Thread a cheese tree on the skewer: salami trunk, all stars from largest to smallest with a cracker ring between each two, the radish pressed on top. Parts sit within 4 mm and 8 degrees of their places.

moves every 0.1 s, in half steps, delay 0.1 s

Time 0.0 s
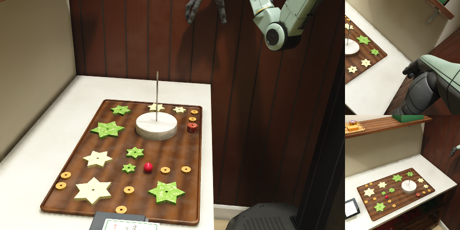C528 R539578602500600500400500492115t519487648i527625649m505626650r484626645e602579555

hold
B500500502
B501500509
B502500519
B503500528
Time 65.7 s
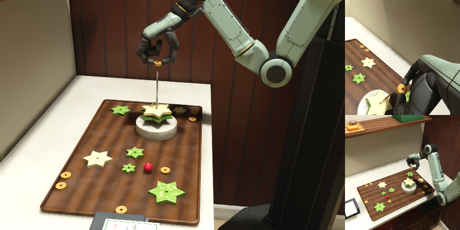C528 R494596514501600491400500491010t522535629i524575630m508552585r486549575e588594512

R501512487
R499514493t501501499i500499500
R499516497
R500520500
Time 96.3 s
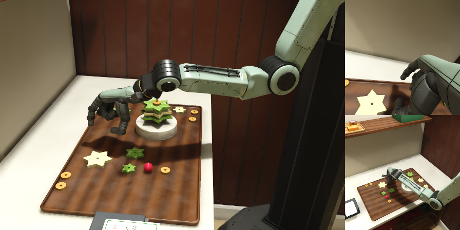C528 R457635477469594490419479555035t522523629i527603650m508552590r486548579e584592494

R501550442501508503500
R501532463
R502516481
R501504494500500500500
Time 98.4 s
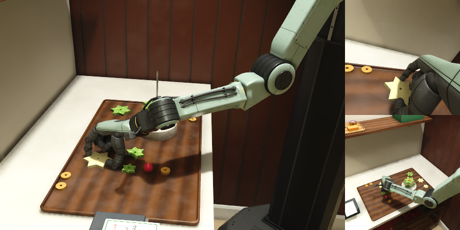C528 R455651464466594494423476559031t522522629i529594651m508552590r486548579e578589487

hold
hold
Ri499494500
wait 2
R501494498
R502478501
R506450507500492500500
R513432514500484500500t500501499
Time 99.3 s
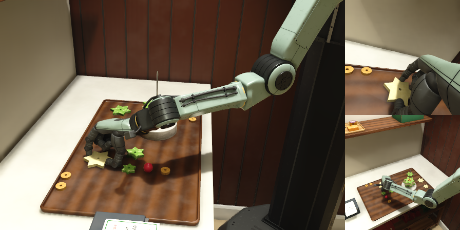C528 R455649464466594494423476559031t522522629i528593651m508552590r486548579e578589487

R520420524500480500500
R525418533500478500500
R530416541500476500500
R535416550500476500500
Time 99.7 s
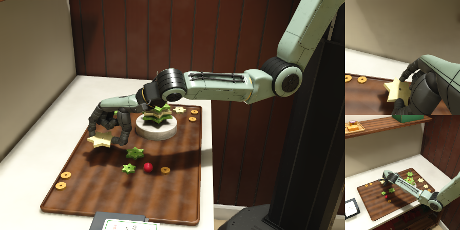C528 R460632469467594489415476547031t522522629i528593651m508552590r486548579e587593494

R542416555500474500500
R545420557501474498500
R548422560501474498500
R550426561500474500500
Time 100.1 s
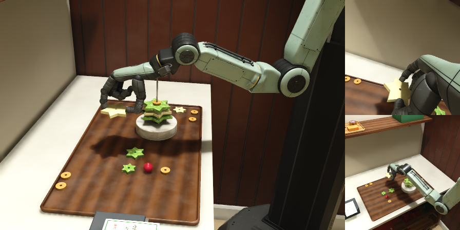C528 R470612481471594483407476528031t522522629i528593651m508552590r486548579e596596502

R552430562498474499500
R555432563499474497500
R558440568501474498500
R559454576499474497500
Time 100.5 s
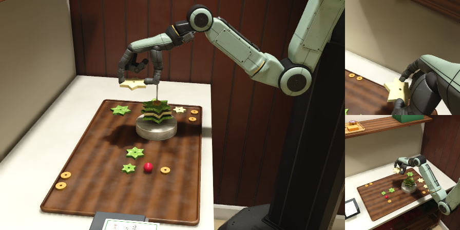C528 R480598493474594477404476511031t522522629i528593651m508552590r486548579e599597505

R554474576499478497500
R548492571498482499500
R534504552499488497500
R520504530499494497500
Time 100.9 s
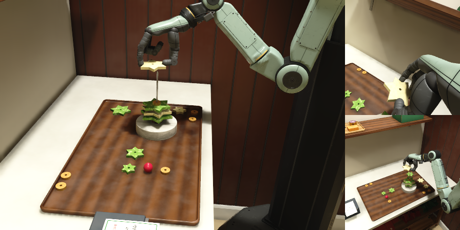C528 R493591508477594473403475495031t522522629i528593651m508552590r486548579e601597510

R507504514501498498500
hold
hold
hold
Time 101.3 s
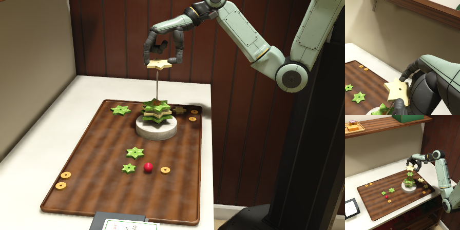C528 R495592513479594472403476492031t522522629i528593651m508552590r486548579e601597511

R499512502
R497522501
R498524499
R500522500
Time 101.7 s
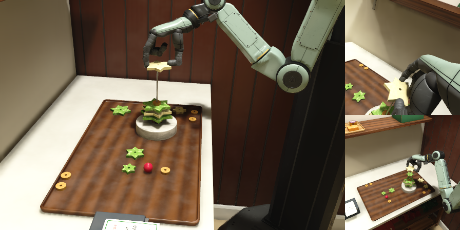C528 R495595513479594473403476492031t522522629i528593651m508552590r486548579e602597511

R502522501
R500526500
R500536500
R500546500
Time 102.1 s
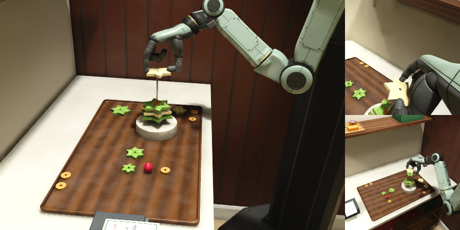C528 R495601513479594472403476492031t522522629i528593651m508552590r486548579e606598510

R502558501498500499500
R502568501
R500570500
R500566500
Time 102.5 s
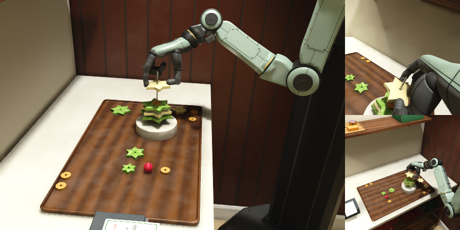C528 R495612513480594472403477492031t522522629i528593651m508552590r486548579e610598508

R500548500
R502530501
R502514501
hold
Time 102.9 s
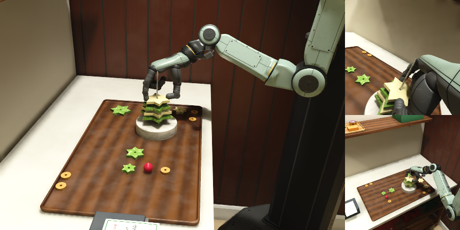C528 R495624513480594472403477492031t522522629i528593651m508552590r486548579e614599507

hold
hold
Ri500513500
hold
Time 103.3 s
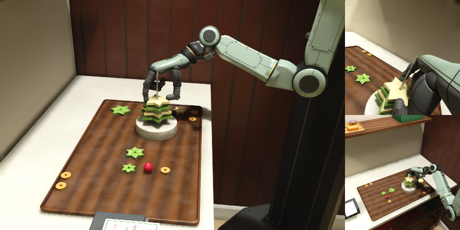C528 R495624513480594472403477492031t522522629i528594651m508552590r486548579e614599507

Ri500513500
Rt500499500i500504499
Ri499499499
hold
hold
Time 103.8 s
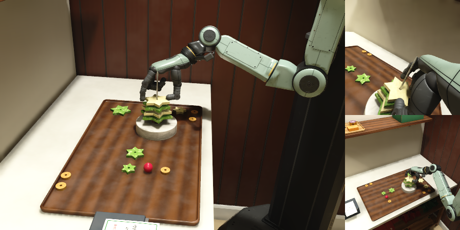C528 R495624513480594472403477492037t522522629i527605650m508552590r486548579e614599507

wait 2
R503494499
R503488499
R503480499
R502474501
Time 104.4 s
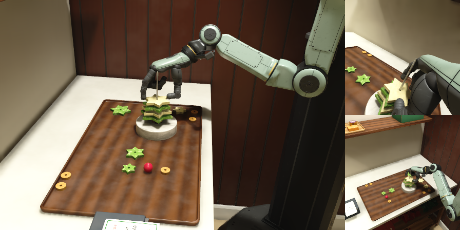C528 R496622513480594472403477492037t522522629i527605650m508552590r486548579e614599507

R502482501
R500494500
hold
hold
R501480513501506498500t500501501i493498500
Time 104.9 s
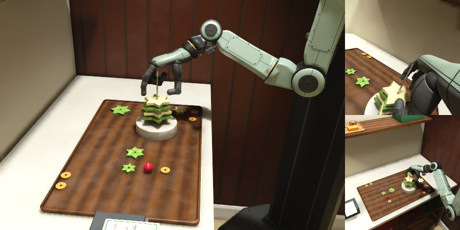C528 R496619513480594472403477492037t522522629i527605650m508552590r486548579e613599507

R500456524502516496500t500504500i492494495
R500430520502524494500i495491490
R502412505505530493500i500490485
R503418473507532490500i502491485
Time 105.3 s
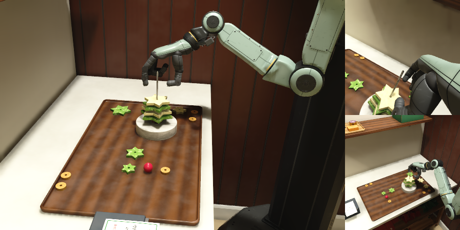C528 R496610517479594475402479502031t522525629i520598645m508552590r486548579e611599508

R504436441505530489500i502491491
R507464424502526490500t499495503i501497496
R508490421502524490500i500497499
R510508422504524491500t499498501i500498499
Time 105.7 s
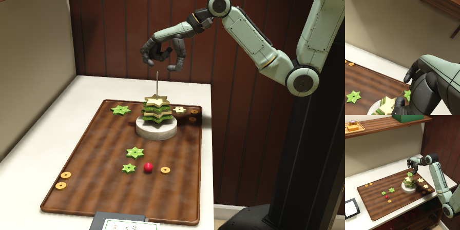C528 R497596505481597483405486526027t522523630i522587631m508552590r486548579e606598505

R510524422503524493500t500507499i501492498m500500497r500500498
R512538422501524492500t501503497i500498500m499500500r500500501
R512552422501524492500t501503498m500500501r500500501
R513564420501526492500t501502499
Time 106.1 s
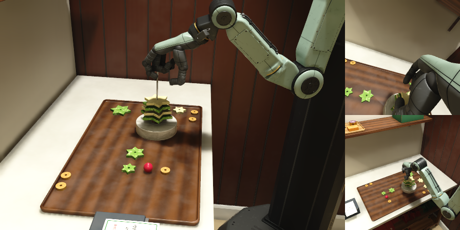C528 R499601490484598488410491542021t522526630i523581629m508552588r486548579e606598502

R514574423501528492500t501505499i501496499m500500499r500500499
R511578429501528492500t501510497i502490496m500499496r500500496
R511582433499528493500t500501500i500501500m500501500r500500501
R510584437499526493500t499497501i499505502m500500502r500500502
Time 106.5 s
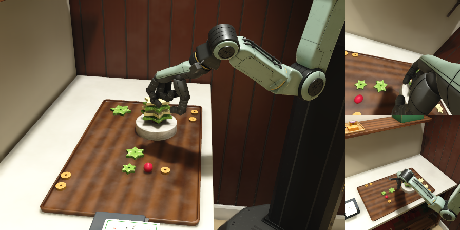C528 R502617473488599493420495560015t523531628i524579629m508552588r486548578e606598498

R508588440499526493500r500500502
R505588443498526495500
R503584449500522496500
R500574459500518496500
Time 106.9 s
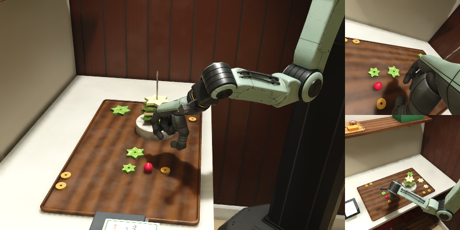C528 R504636460491599495434498575020t522528629i523584631m508552590r486548580e601597492

R501554472497514497500
R501530483496508498500
R501512494
hold
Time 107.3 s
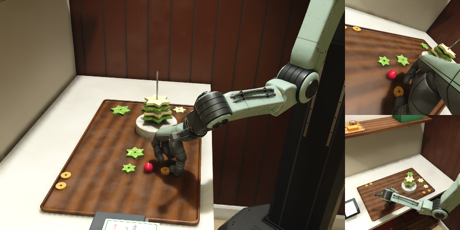C528 R505649453493600495443500582020t522528629i523584631m508552590r486548580e597595487

R500500500500500500500
hold
R500500500
R501508503
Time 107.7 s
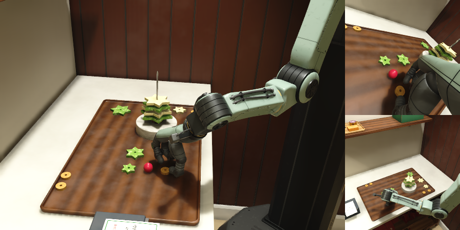C528 R505649453493600495443500582020t522528629i523584631m508552590r486548580e597595487

R500518504
R498522506
R499518502
R500512500
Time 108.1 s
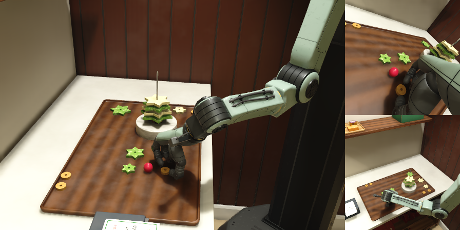C528 R504652453493600495443500582020t522528629i523584631m508552590r486548580e597595487

hold
hold
R500504500t500502500i500498500
R498506499t500505500i500495500
hold
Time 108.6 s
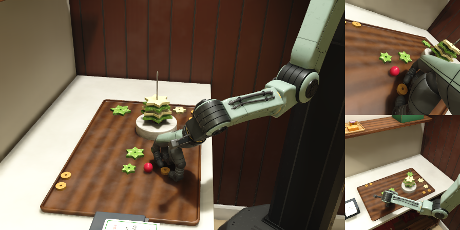C528 R504654453493600495443500582020t522528629i523583630m508552590r486548580e597595488

hold
Ri500496500
hold
Rt501503500i501496501
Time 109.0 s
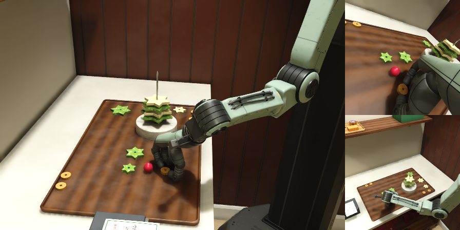C528 R504654453493600495443500582014t522532628i523578630m508552590r486548580e597595487

Rt501504501i501496501
Ri500496501
R501504498t500499500i499500500
R501494498t500500499i500500499m500500498r500500498
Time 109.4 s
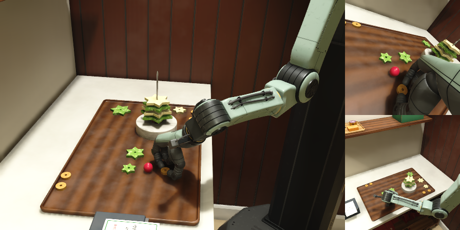C528 R504653453492600495443500582010t522534629i524576631m508552590r486548580e597595487

R502478501501498498500t500501499i500498499m500500497r500500497
R502450510500488500500m500500497
R502428520500478500500m500500497r500501498
R500414535500470500500i500499500
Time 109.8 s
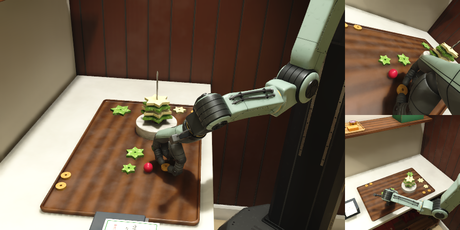C528 R504648454493600495440500580010t522534628i524575630m508552587r486548577e598595489

R498410549500466500500
R495412561500466500500r500500499
R493418571500466500500
R495422576502464501500
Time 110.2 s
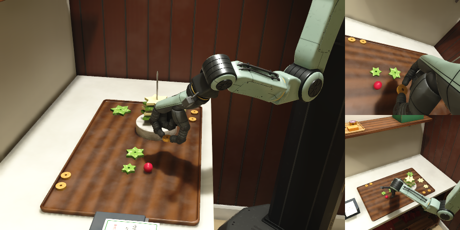C528 R504629464495600493422500563010t522535628i524575631m508552585r486549576e604597496

R496426579502464501500
R494428580502464501500
R492428579503464499500
R489430580503464499500
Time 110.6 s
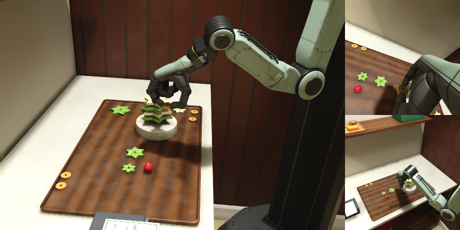C528 R503612481497600492408500539010t522535628i524575631m508552585r486549575e606598501

R485432581500466500500
R480444583500466500500
R474458585500468500500
R471476581500470500500
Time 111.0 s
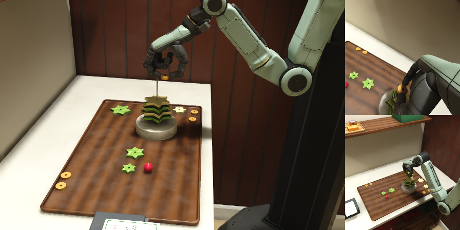C528 R499597501499600491400500510010t522535628i524575631m508552585r486549575e594596507

R474490576500474500500
R482498556500482500500
R492502529500490500500
R498502510
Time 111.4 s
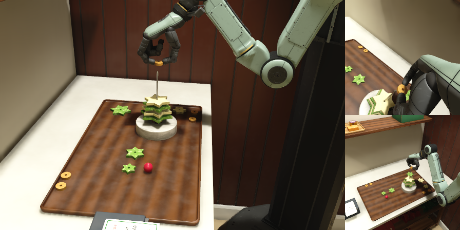C528 R495595515501600491400500494010t522535628i524575631m508552585r486549575e588594512

hold
hold
hold
R499502493
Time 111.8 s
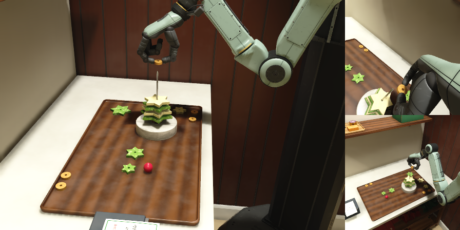C528 R494595516501600491400500492010t522535628i524575631m508552585r486549575e587594513

R499502487
R500506480
R500508480
R501512487500498500500
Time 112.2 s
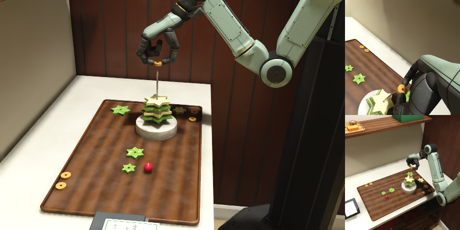C528 R494596513501600491400500492010t522535628i524575631m508552585r486549575e588594511

R501514494
R499518497500500500500t500501500i500498499
R500520500
R500522500
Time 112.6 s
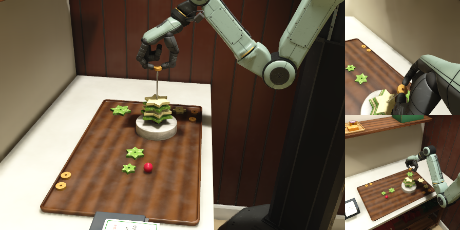C528 R494599512501600491400500491009t522535628i524575630m508552585r486549575e591595511

R500524500
R502530501494500499500
R501538503485500500500
R500548504478500499500
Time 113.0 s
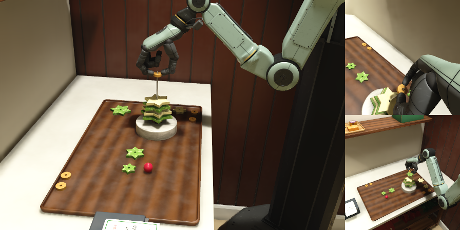C528 R494604512501599489400500491009t522535629i524575630m508552585r486549575e593595510

R500556504477500499500
R499560502483500499500
R500560500t500501500
R502548501498502499500
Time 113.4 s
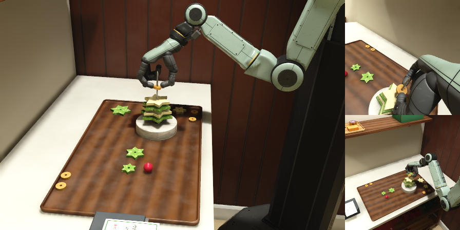C528 R494616512502597474400500491008t522535628i524574630m508552585r486549575e598597511

R502530501
R501514498
R500504500
Ri500498500
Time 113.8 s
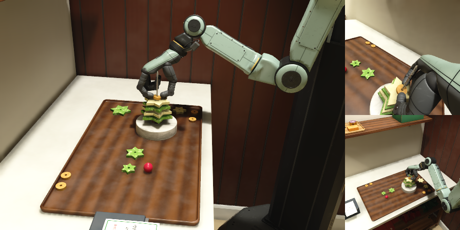C528 R494623512503596473400501492008t522536629i524574630m508552585r486549575e600597511

hold
Ri500499500
hold
R500498500t500499500i500501500
